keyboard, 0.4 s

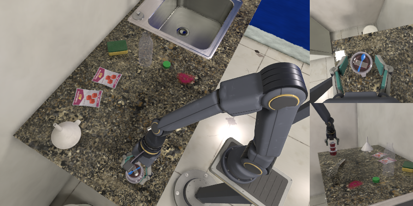R -23 723 90, -35 83 -43, -77 0 64, 74. Camera 821, 6 90 44, 100 -7 0

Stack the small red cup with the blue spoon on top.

> d5 r37 w6
